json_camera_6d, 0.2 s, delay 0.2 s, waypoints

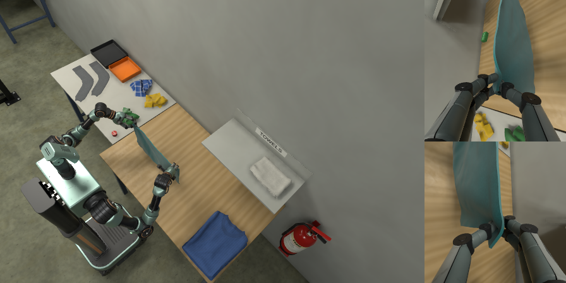R -236 162 1801, 15 -24 96, 59 -76 -28, 0, tips 0 -4 146, 12 6 147, -12 6 147. L -509 -109 1906, 72 35 60, -60 76 27, 0, tips 0 8 146, 12 -2 146, -12 0 146. Base. Camera 1944, 10 -50 -86
{"right": {"position": [-0.236, 0.162, 1.801], "rotation": [-0.796, -0.605, -0.029, 0.587, -0.758, -0.284], "gripper": 0.000, "thumb": [0.000, -0.004, 0.146], "index": [0.012, 0.006, 0.147], "middle": [-0.012, 0.006, 0.147]}, "left": {"position": [-0.509, -0.109, 1.906], "rotation": [0.363, 0.553, -0.750, -0.597, 0.756, 0.269], "gripper": 0.000, "thumb": [0.000, 0.008, 0.146], "index": [0.012, -0.002, 0.146], "middle": [-0.012, 0.000, 0.146]}, "base": [0.000, 0.000, 0.000]}

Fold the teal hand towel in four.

{"right": {"position": [-0.217, 0.148, 1.812], "rotation": [-0.799, -0.601, -0.025, 0.580, -0.758, -0.299], "gripper": 0.000, "thumb": [0.000, 0.031, 0.120], "index": [0.012, -0.022, 0.130], "middle": [-0.012, -0.022, 0.130]}, "left": {"position": [-0.489, -0.125, 1.917], "rotation": [0.367, 0.549, -0.751, -0.596, 0.759, 0.264], "gripper": 0.000, "thumb": [0.000, -0.026, 0.122], "index": [0.012, 0.023, 0.131], "middle": [-0.012, 0.025, 0.130]}, "base": [0.000, 0.000, 0.000]}
